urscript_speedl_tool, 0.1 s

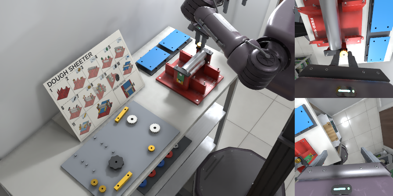R 431 990 1394, 1 100 0, 86 0 51, 110. L 249 1061 1201, 0 100 0, -64 0 77, 25. Base. Camera 1206, 0 77 63, 100 0 0

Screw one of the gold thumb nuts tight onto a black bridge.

speedl(in_tool([0.000, 0.000, 0.000, 0.00, 0.00, 0.00]), a=5) # right
rq_move(0) # right
speedl(in_tool([0.001, 0.001, 0.000, 0.04, -0.06, 1.94]), a=5) # left
rq_move(255) # left
set_base([0.000, 0.000, 0.00])
